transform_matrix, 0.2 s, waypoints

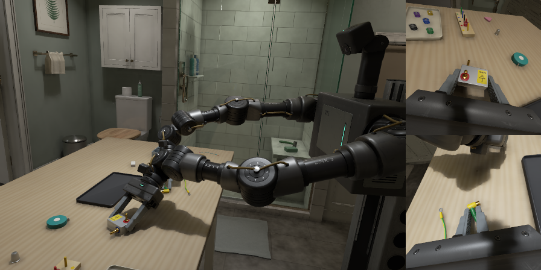R 700 23 16, -5 71 -71, 100 8 0, 13. L 789 258 20, 47 67 -58, 82 -57 0, 60. Camera 578 922 454, 0 -97 -26, -100 -2 5
right matrix: -0.056 0.997 -0.052 0.700 0.703 0.076 0.707 0.023 0.709 0.003 -0.706 0.016; gripper: 0.013
left matrix: 0.329 0.818 0.471 0.789 0.473 -0.575 0.668 0.258 0.817 0.003 -0.576 0.020; gripper: 0.060

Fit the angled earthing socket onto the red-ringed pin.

right matrix: -0.056 0.997 -0.052 0.700 0.704 0.076 0.707 0.027 0.708 0.003 -0.706 0.014; gripper: 0.008
left matrix: 0.330 0.819 0.471 0.789 0.473 -0.574 0.668 0.258 0.817 0.002 -0.576 0.019; gripper: 0.050
